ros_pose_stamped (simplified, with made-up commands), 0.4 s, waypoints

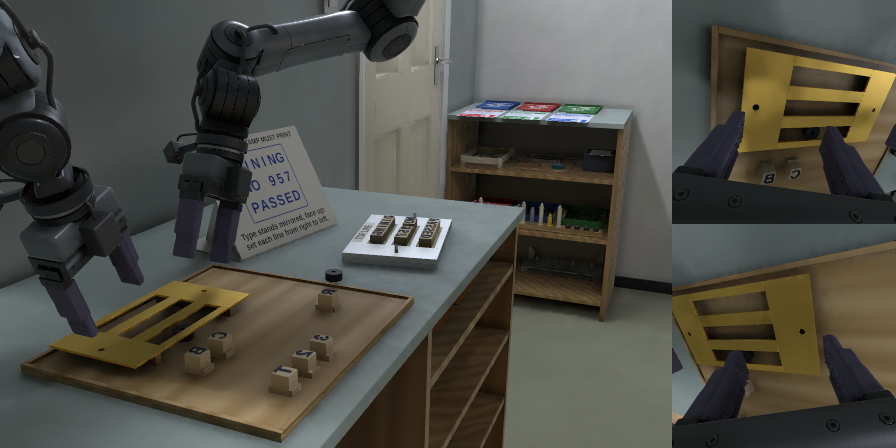R 345 5 80, 0 38 -93, 0 -93 -38, 74. L 345 188 80, 0 -37 -93, 0 -93 37, 74. Base. Camera -203 761 382, 41 -87 -28, -91 -42 -1
right_pose: {position: {x: 0.3451, y: 0.0050, z: 0.0797}, orientation: {x: -0.981, y: 0.001, z: 0.000, w: 0.192}}
right_gripper: {position: 0.0740}
left_pose: {position: {x: 0.3454, y: 0.1881, z: 0.0801}, orientation: {x: 0.982, y: 0.000, z: 0.002, w: 0.190}}
left_gripper: {position: 0.0744}
base: {forward: 0.0000, left: 0.0000, turn_left: 0.000}

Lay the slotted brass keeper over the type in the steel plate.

right_pose: {position: {x: 0.3442, y: 0.0024, z: 0.0795}, orientation: {x: -0.982, y: 0.001, z: 0.000, w: 0.191}}
left_pose: {position: {x: 0.3445, y: 0.1856, z: 0.0796}, orientation: {x: 0.982, y: 0.000, z: 0.002, w: 0.191}}
base: {forward: 0.0031, left: 0.0127, turn_left: 0.000}
